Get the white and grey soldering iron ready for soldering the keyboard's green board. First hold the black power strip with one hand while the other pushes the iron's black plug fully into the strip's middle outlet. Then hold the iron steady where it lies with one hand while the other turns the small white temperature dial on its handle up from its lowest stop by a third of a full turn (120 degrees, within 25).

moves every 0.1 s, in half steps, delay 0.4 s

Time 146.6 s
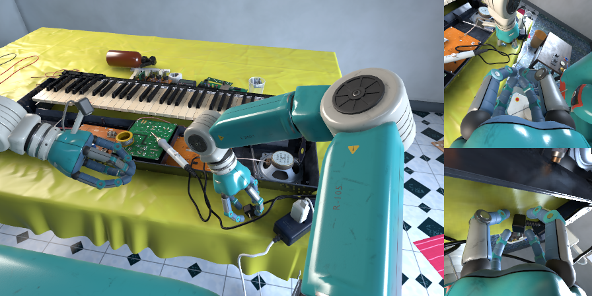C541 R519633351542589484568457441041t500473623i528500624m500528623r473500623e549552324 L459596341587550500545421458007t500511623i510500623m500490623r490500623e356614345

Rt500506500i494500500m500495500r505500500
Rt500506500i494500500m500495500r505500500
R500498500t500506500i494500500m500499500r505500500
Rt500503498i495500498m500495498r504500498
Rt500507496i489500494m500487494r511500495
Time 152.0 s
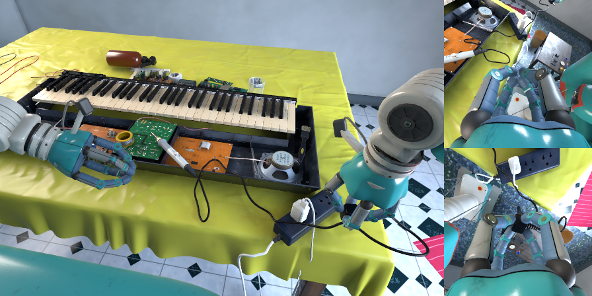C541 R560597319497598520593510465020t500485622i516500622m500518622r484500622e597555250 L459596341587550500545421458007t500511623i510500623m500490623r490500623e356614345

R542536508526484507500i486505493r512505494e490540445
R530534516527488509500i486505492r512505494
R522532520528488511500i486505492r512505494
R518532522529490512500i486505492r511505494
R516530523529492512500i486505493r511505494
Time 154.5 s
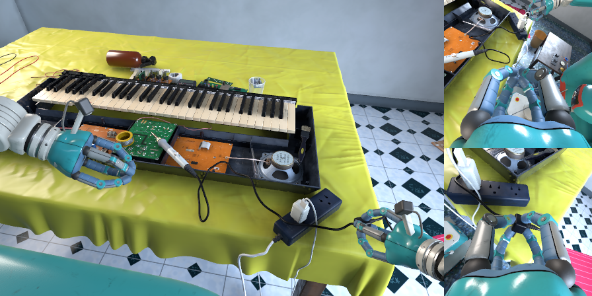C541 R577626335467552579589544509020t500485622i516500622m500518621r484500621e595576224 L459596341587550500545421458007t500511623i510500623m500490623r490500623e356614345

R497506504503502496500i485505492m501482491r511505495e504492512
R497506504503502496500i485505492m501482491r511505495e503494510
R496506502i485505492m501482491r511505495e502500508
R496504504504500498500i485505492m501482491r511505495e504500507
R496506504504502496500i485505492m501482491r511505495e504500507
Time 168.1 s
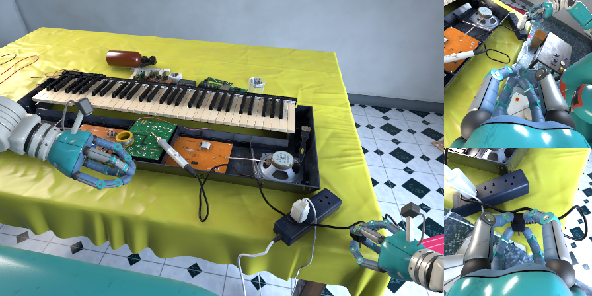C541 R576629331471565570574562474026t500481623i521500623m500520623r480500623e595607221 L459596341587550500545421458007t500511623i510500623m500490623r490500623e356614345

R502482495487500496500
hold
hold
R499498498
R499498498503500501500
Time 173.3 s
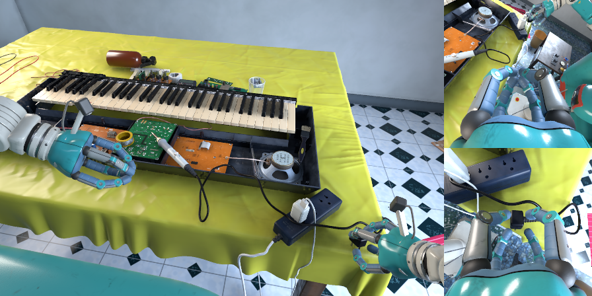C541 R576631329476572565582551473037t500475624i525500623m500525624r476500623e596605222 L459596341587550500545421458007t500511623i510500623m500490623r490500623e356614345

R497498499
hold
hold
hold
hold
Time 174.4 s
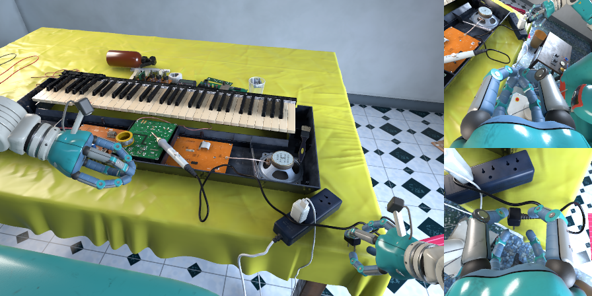C541 R575631328476572565582551473046t500470624i530500623m500530624r470500623e596605222 L459596341587550500545421458007t500511623i510500623m500490623r490500623e356614345

R493496508471498492500t500506498i492500497m500491497r508500497
R496498509467496492500t500505498r507500498
R495498507464496491500t500504499i494500498m500495499e514400572
R495500507466496490500t500504499i495500499
R496500504472496494500t500502499i498500500m500500501r500500501e497418560
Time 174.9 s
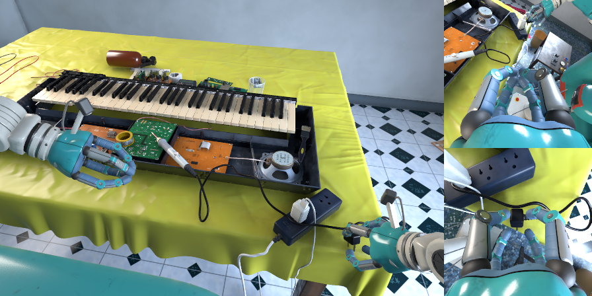C541 R573631330479582554580546461034t500476622i524500622m500523622r476500622e600594232 L459596341587550500545421458007t500511623i510500623m500490623r490500623e356614345

R501498502479498495500t500501500i500500501m500502501r498500501
R502498499482500496500t500502500i498500500m500500501r500500501
R498498501482498496500t500502500i499500500r499500500
R496498504475496495500m500501500
R496498506470496493500r499500500
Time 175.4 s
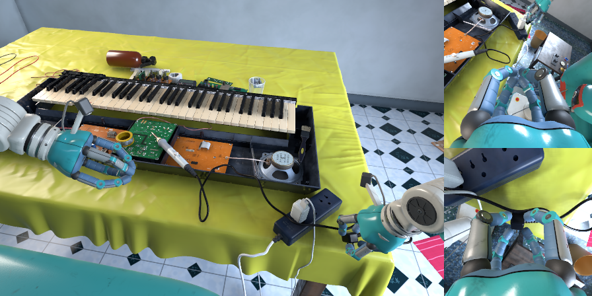C541 R572631331486596526584525452029t500477622i522500622m500520622r479500622e602572248 L459596341587550500545421458007t500511623i510500623m500490623r490500623e356614345

R497498504481498494500t500501500i500500501m500501500
R498496501494498496500r499500501
hold
R499498498500500500500
hold
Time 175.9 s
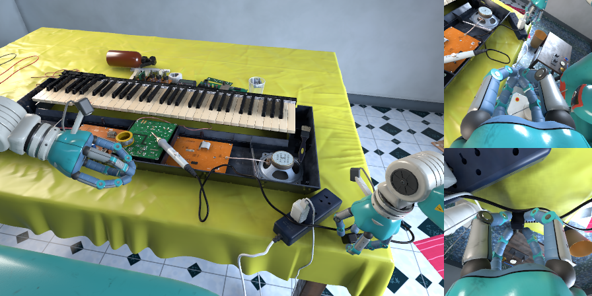C541 R572631332490599506586511450030t500477623i522500622m500521622r478500622e603585261 L459596341587550500545421458007t500511623i510500623m500490623r490500623e356614345

R501498497i501500500m500501501
R503496496t500497500i503500500m500504501r497500500
R504496496t500493500i506500500m500507500r494500500
R505496493t500492500i507500500m500508500r493500500
R504496494
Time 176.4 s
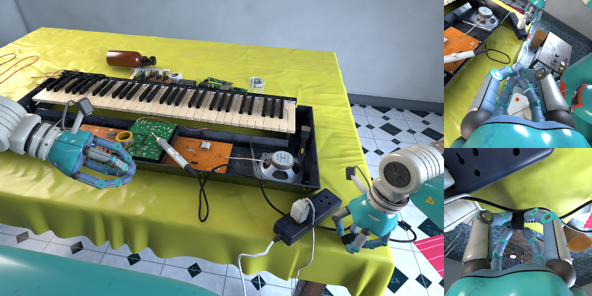C541 R572631331491600505586510450030t500478623i522500623m500521622r477500623e603585261 L459596341587550500545421458007t500511623i510500623m500490623r490500623e356614345

hold
hold
hold
hold
hold
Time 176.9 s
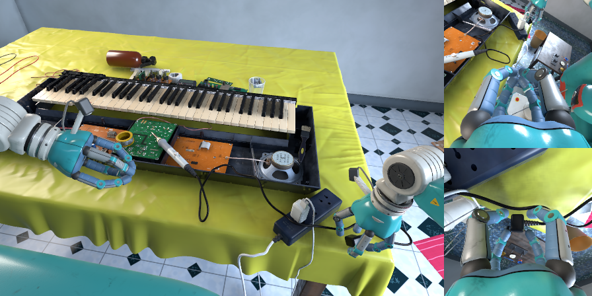C541 R573631330491600505586510450046t500470623i529500623m500529623r470500623e603584260 L459596341587550500545421458007t500511623i510500623m500490623r490500623e356614345

R501488497
R503476496
R504470498
R504472498500502500500
R502482499498512501500
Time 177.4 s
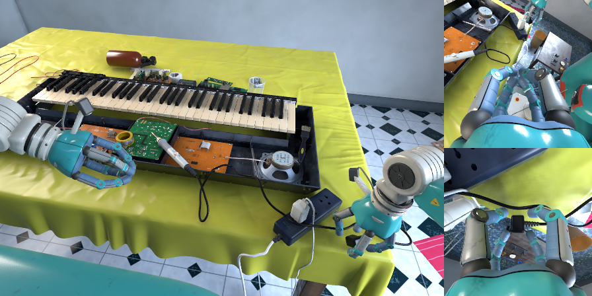C541 R573630330491599504586510450047t500470623i530500623m500530623r470500623e603583260 L459596341587550500545421458007t500511623i510500623m500490623r490500623e356614345

R499492498498526501500
R499496498495554503500
R499498498492580502500
R500498500490592503500
R500496500491598505500
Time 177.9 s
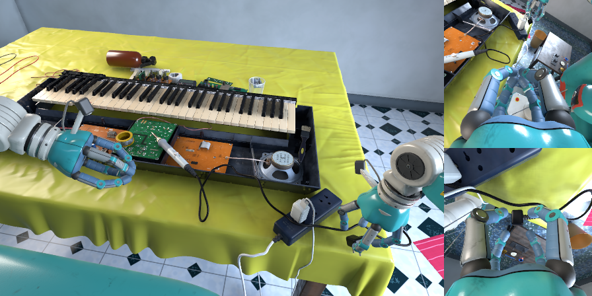C541 R574625330491599505580510441047t500470623i530500623m500530623r469500623e603581260 L459596341587550500545421458007t500511623i510500623m500490623r490500623e356614345

R499496498491600505500
R499498498490598503500
R499498498490590503500
R499498498492574502500
R499498498495550503500
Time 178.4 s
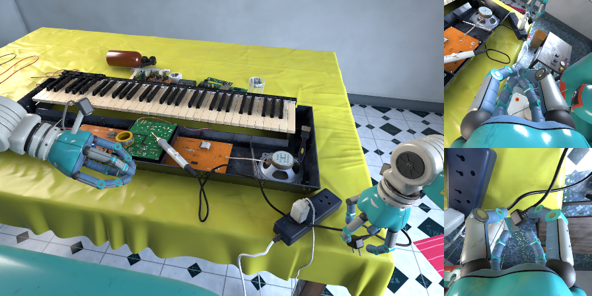C541 R574625330491599505508506400047t500470623i530500623m500530623r469500623e603579259 L459596341587550500545421458007t500511623i510500623m500490623r490500623e356614345

R500498500498528501500
R500506500500512500500
R499514498
R499518498
R497518499
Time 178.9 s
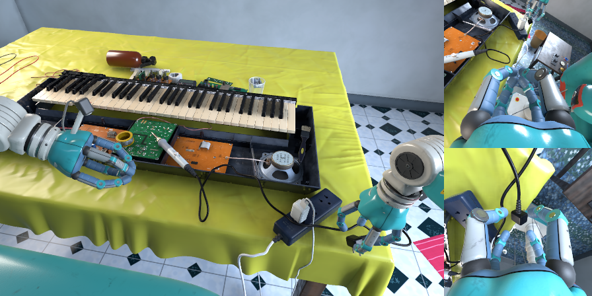C541 R574625330491599505451500413047t500470623i530500623m500530623r469500623e603578259 L459596341587550500545421458007t500511623i510500623m500490623r490500623e356614345

R497514499
R497508499
R499502498
hold
hold
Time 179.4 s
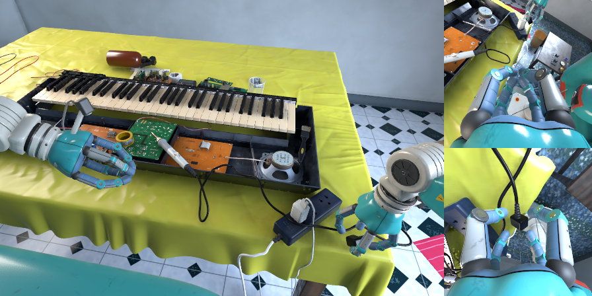C541 R574630330491599505450500414047t500470623i530500623m500530623r469500623e603580259 L459596341587550500545421458007t500511623i510500623m500490623r490500623e356614345

R500498500
hold
R499498498496498497500
R499498498490494494500
R499498498487488491500
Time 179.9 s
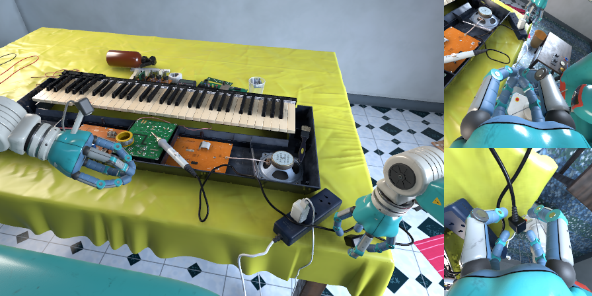C541 R573631330491599505450500414047t500469623i530500623m500530623r469500623e603580260 L459596341587550500545421458007t500511623i510500623m500490623r490500623e356614345

R499498498483484488500
R500496496482486487500
R500496496481494489500
R500496496478498491500e490504543
R501496497475498490500e490496543
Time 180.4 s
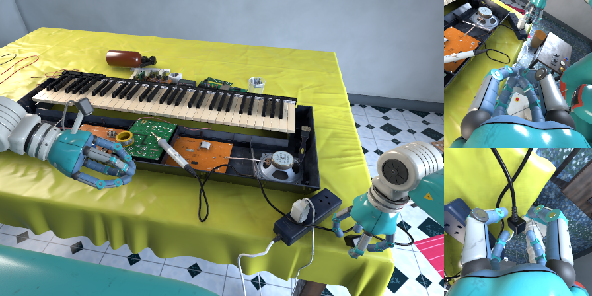C541 R574631330498600495456494410048t500469623i530500623m500530623r469500623e602584266 L459596341587550500545421458007t500511623i510500623m500490623r490500623e356614345

R499494498475498490500e489496544
R498496501472500489500e485502550
R499496503471500488500e483490551
R497496504470498488500e480468553
R497494504472498489500e478456549
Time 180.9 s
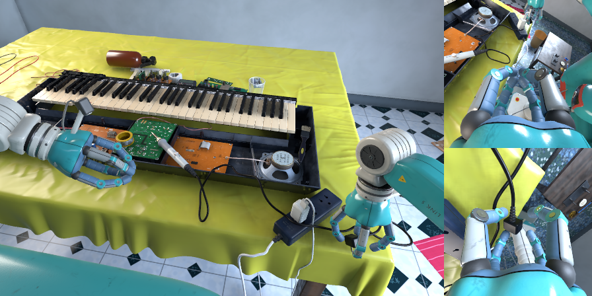C541 R574631329507596473458479412048t500469623i530500623m500530623r469500623e600585277 L459596341587550500545421458007t500511623i510500623m500490623r490500623e356614345

R499494503474498488500e476456546
R500498500475498490500e473460545 Le499498498
R500498500478500491500e474464542
R498498501480500492500e476474537
R500498500483500493500e478480531 Le497500499
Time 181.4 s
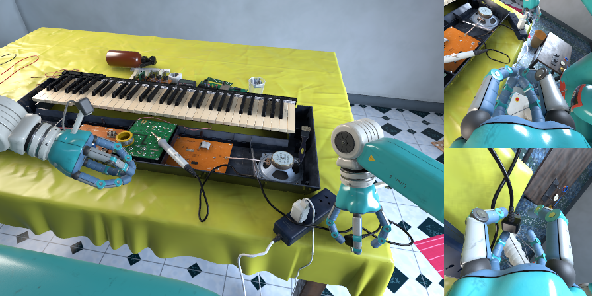C541 R574630329517584449456460420047t500469623i530500623m500530623r469500623e594577291 L459596341587550500545421458007t500511623i510500623m500490623r490500623e356614345

R500496500488500495500
hold
hold
R500500500498500501500t500502500i499500500m500499500r502500500e496498504
R499502503496502502500i496500499m500496499r504500499e492498511
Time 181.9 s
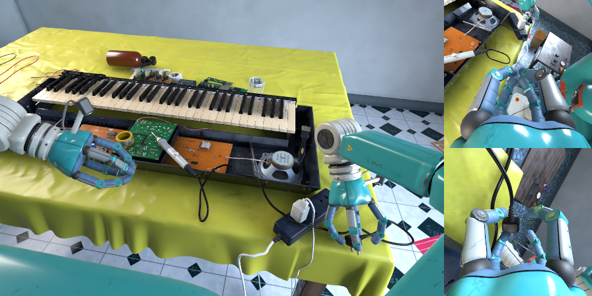C541 R574629329522572435453449428047t500469623i530500623m500530623r470500623e588571300 L459596341587550500545421458007t500511623i510500623m500490623r490500623e355613345

R498502505496504500500t500505499i491500498m500491498r508500498e490498512
R498502505496504500500t500506498i490500497m500490497r509500497e491502513
R497502504496504500500t500506499i491500498m500491498r509500498e491504509
R499502503497504499500i496500499m500496499r505500499e495502507
Rt500498501i505500502m500505502r496500502e497502504
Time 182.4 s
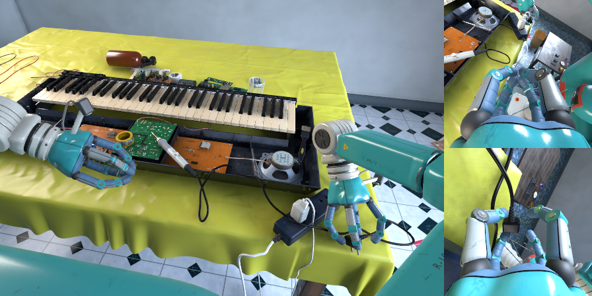C541 R574630330521571432452447430042t500472623i527500622m500527622r473500622e586570302 L459596341587550500545421458007t500511623i510500623m500490623r490500623e355613345

Rt500498501i505500503m500505503r497500502
R499498498t500499501i504500502
hold
hold
Rt500501500m500499500
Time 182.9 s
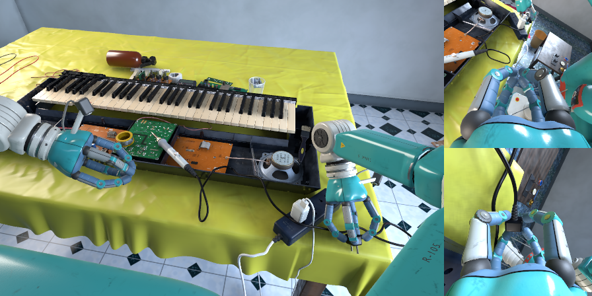C541 R573631331519569430450446432035t500474622i523500622m500523622r476500622e585571304 L459596341587550500545421458007t500511623i510500623m500490623r490500623e355613345

Rm500500499
Rt500498500i503500500m500503500r497500500
Rt500495500i506500500m500506500r495500500
Rt500495500i506500500m500506500r494500500
Rr494500500
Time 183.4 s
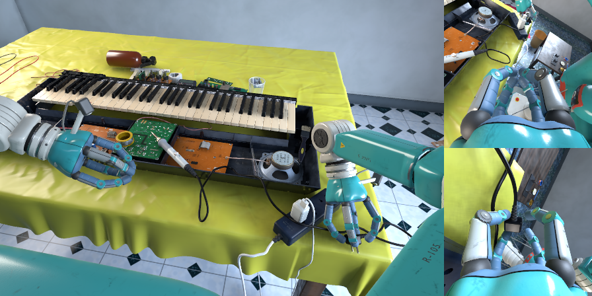C541 R573631331519569430450446432036t500475623i524500623m500524623r475500623e585571304 L459596341587550500545421458007t500511623i510500623m500490623r490500623e355613345

hold
Rr496500501
hold
Rr497500501
hold
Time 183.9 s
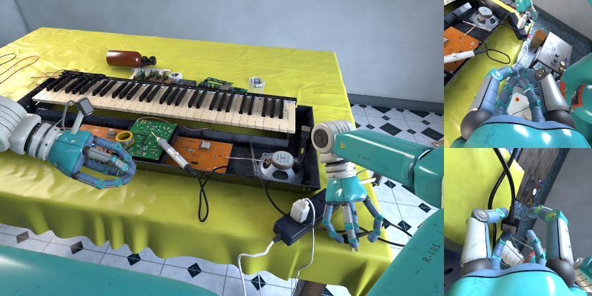C541 R573631331519569430450446432047t500470623i530500623m500530623r470500623e585571304 L459596341587550500545421458007t500511623i510500623m500490623r490500623e355613345

hold
R498496496501500497500e494490501
R499494494503500492500r499500500e496486502
R499494494
R501494493504500498500e500486496
R502496495e498482496
R502494495503498501500r501500500e497484499
R502496495r501500500e499490498
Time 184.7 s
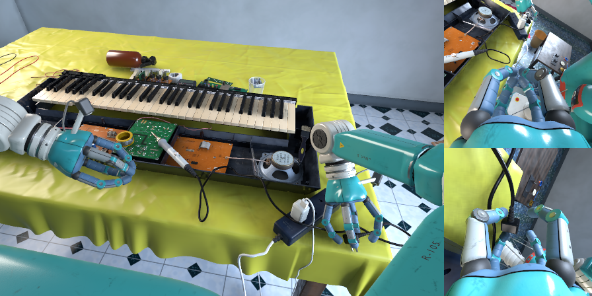C541 R573630331522569431448448432048t500470623i530500623m500530623r468500623e585569304 L459596341587550500545421458007t500511623i510500623m500490623r490500623e355613345

R504496494500498500500e499492498
Re496486500
R500496496r501500500
hold
hold
